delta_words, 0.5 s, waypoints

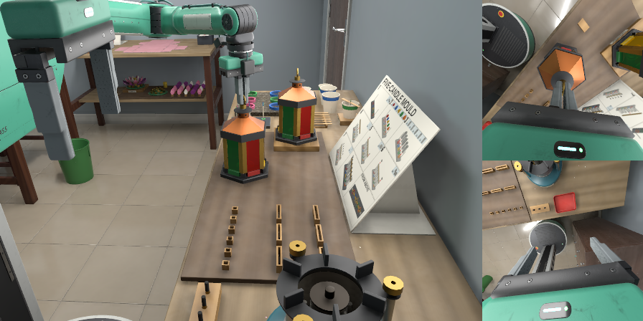R -164 141 376, 0 100 0, -7 0 -100, 110. L -8 335 1034, 1 100 0, 87 0 49, 4. Base. Camera 575, -2 45 89, 100 3 0

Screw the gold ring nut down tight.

R right 0 L right 0 cw 18 close 4 B500500500
